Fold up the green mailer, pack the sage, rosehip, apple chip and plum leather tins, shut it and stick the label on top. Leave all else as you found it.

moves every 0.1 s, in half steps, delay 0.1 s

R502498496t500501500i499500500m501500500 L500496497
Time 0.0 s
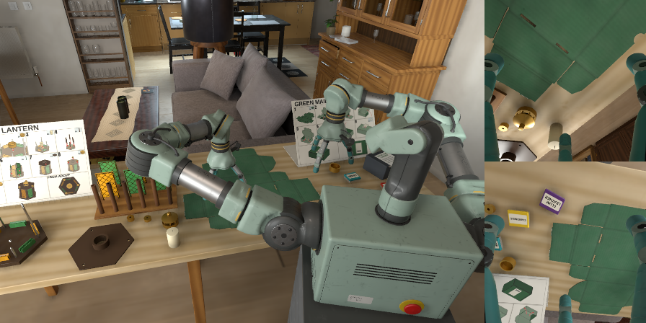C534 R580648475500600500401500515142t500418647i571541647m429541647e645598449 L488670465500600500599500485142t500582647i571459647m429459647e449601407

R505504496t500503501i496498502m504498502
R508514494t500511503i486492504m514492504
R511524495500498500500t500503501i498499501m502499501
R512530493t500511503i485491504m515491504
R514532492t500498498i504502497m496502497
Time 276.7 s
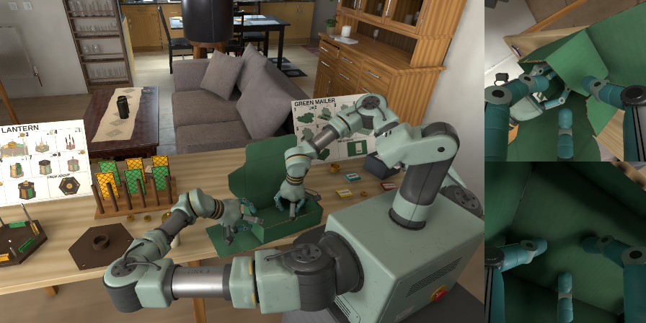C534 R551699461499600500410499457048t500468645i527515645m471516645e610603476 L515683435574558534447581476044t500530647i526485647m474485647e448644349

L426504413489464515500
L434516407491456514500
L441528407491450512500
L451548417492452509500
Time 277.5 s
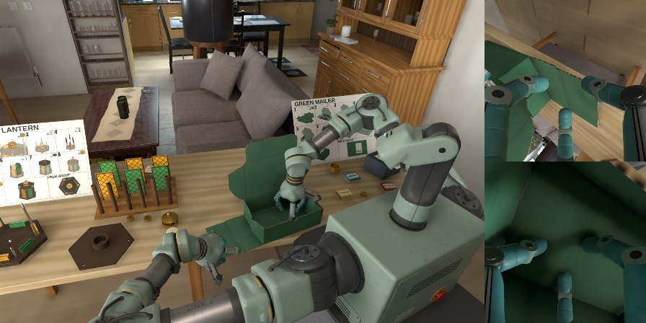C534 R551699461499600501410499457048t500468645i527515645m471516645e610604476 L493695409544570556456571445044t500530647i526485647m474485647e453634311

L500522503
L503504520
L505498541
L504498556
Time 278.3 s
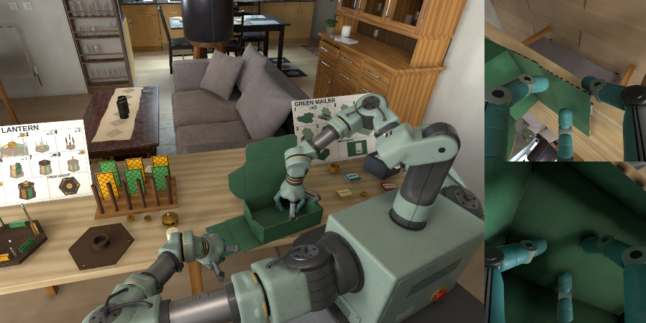C534 R551699461499600500410499457048t500468645i527515645m471516645e610604476 L493700419542571556457571443044t500530647i526485647m474485647e450639321

L511426505500512500500
L519400509501524502500e493476515
L529394513500534500500t500501500
L541398519502542499500
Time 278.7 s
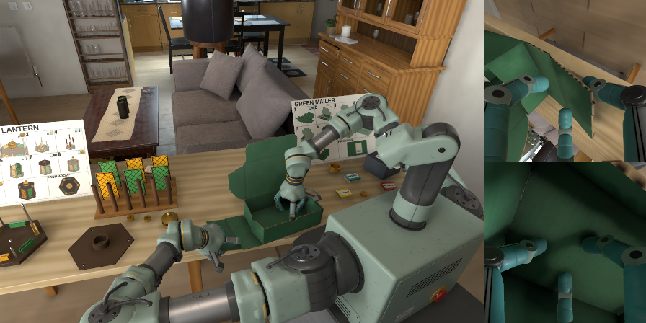C534 R551699461499600500410499457048t500468645i527515645m471516645e610604476 L494690420546571554454571446044t500530647i526485647m474485647e450637321

L553402525502546496500
L564412530507542492500t500498499
L572420534509536486500
L580436538510526483500t500497499
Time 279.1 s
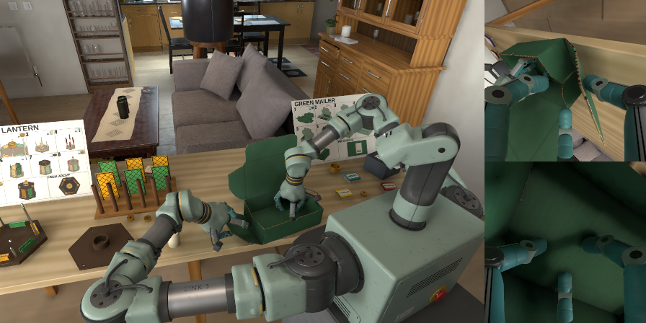C534 R551699461499600500410499457048t500468645i527515645m471516645e610604476 L502674423559569542443572460046t500532647i526485647m474485647e448635332

L586448539510516483500t500497499
L583462539509508486500t500497499
L572472531508502487500
L547484520
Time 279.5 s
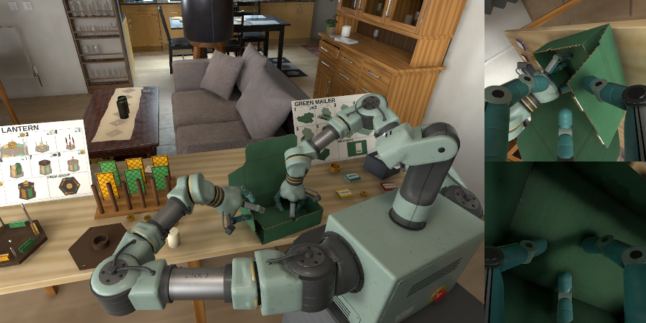C534 R551699461499600500410499457048t500468645i527515645m471516645e610604476 L516664429570561537446579471045t500531646i526485647m474485647e447636344

L520492507502500496500t500501500i502499500m498499500
L482500493498504504500
L451508481494506509500t500504500i504498500m496498500
L434514474493508515500t500505500i503498500
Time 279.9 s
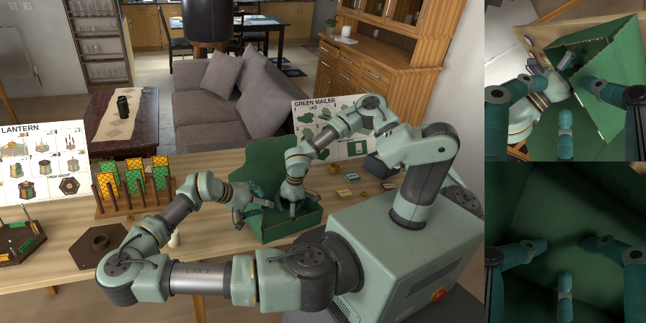C534 R551699461499600500410499457048t500468645i527515645m471516645e609603476 L521662432572558538448581473046t500531646i528484647m473484647e447637347

L429520475492508516500t500506500i503498500m497498500
L433524477490506520500t500507500i503498500m496498500e499484478
L434528481488502521500t500506500i504498500m496497500e501486487
L431530484489500523500t500506500i504498500m496497500e499482486
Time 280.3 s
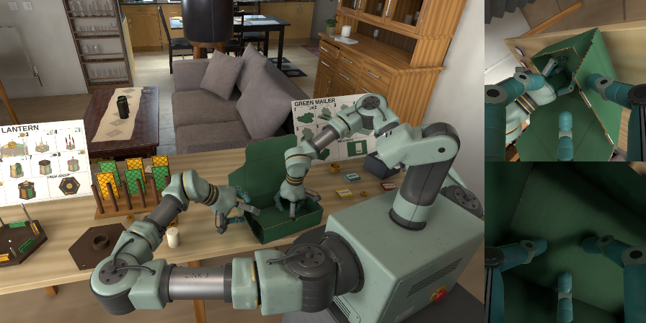C534 R551699461499600500410499457048t500468645i527515645m471516645e610604476 L509666427568566532440575472057t500538646i531482647m469482647e447635342

L422530488489500523500i504497500m496497500e500488490
L409526490489500523500i504498500m496498500
L396520494489500523500t500502501i505497500m495498500
L396526497489500523500t500503501m496498500
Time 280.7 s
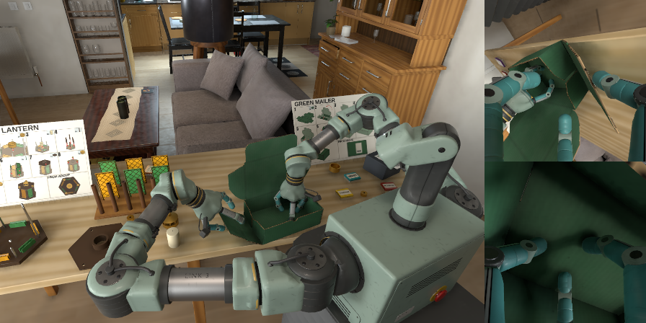C534 R551699461499600501410500457048t500468645i527515645m471516645e610604476 L495671425559576528431565468068t500544646i536479647m464479647e447632340

L409540497489500523500t500503500i504498500m496498500
L444572501491500522500t500503500i503498500m497498500
L478596504491500519500
L502580503
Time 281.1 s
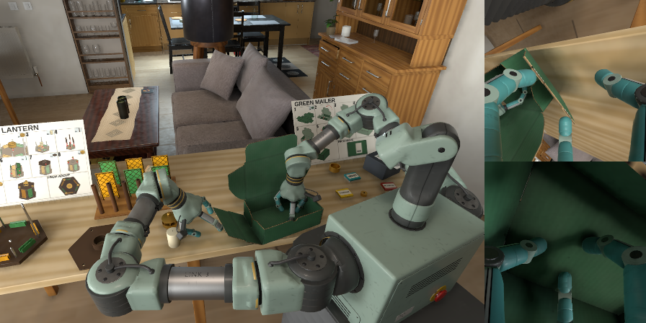C534 R551699461499600500410500457048t500468645i527515645m471516645e610604476 L478678424549584523424554464077t500547647i540477647m460477647e447632341

L507544502496500508500
hold
hold
hold
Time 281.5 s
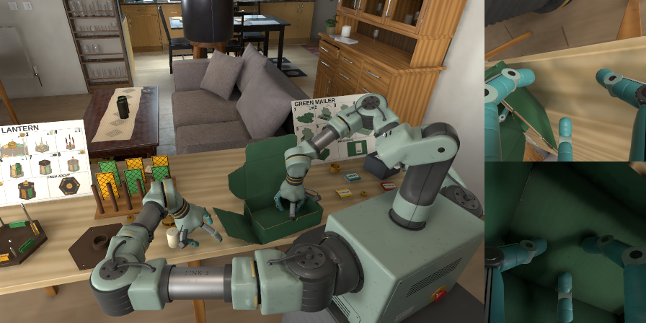C534 R551699461499600500410499457048t500468645i527515645m471516645e610604476 L478689424544588520421548463079t500548647i541476647m459476647e447635343

L527492510
L550486521502500499500
L566470529
L563454528502500496500
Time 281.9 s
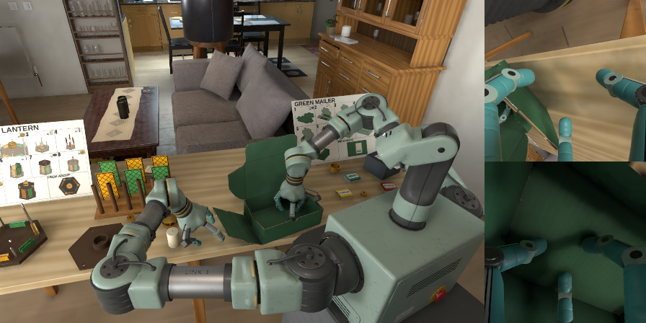C534 R551699461499600500410500457048t500468645i527515645m471516645e610604476 L481688426544587521421548463079t500548647i541476647m459476647e447635344

L557442527502500496500
L557440527501500494500
L563448528500500497500
L570458531500500500500e503482552
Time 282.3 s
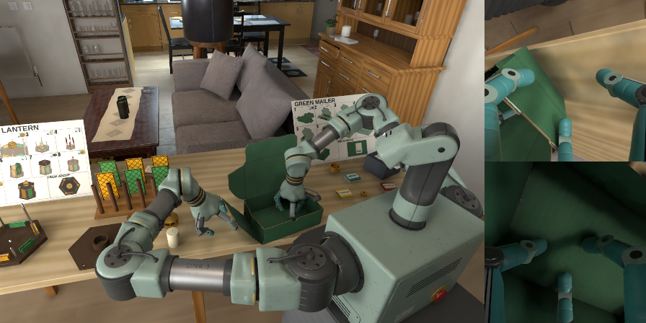C534 R551699461499600500410500457048t500468645i527515645m471516645e610604476 L491680430546586522422551464079t500548647i541476647m459476647e447633350

L574468533500500503500
L575476534498500504500
L576490536496500505500
L577502538498500507500
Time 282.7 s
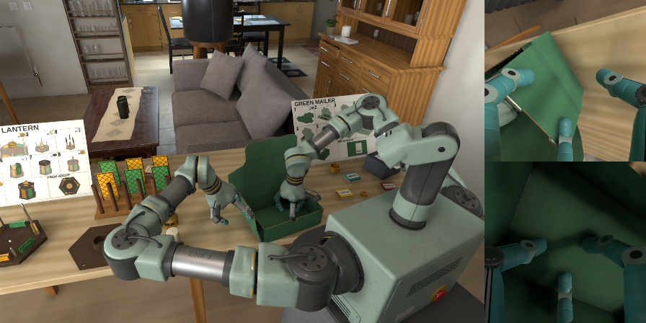C534 R551699461499600500410499457048t500468645i527515645m471516645e609603476 L503674436545587521421550463079t500548647i541476647m459476647e448630360

L576514536497500510500
L575522534494500512500
L567538530490500520500
L556550526487500527500t500499500i499499500m501499500
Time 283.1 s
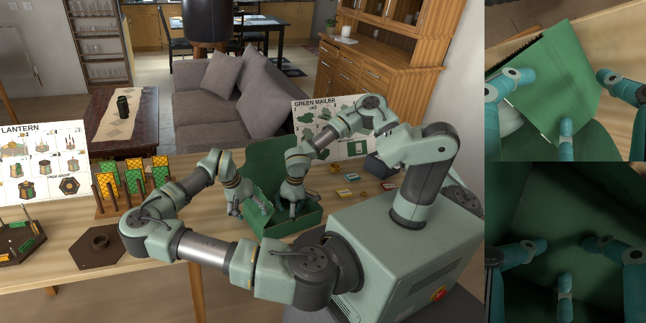C534 R551699461499600500410500457048t500467645i527515645m471516645e609603476 L515676442541589519419545462078t500548647i541478647m459477647e452630374

L539550516485500531500t500495499i493503499m507503499
L524540509485500531500t500489498i487507498m513507498
L514532505485500533500t500483497i479511495m521511495
L508534504483500535500t500484497i481511495m520511495
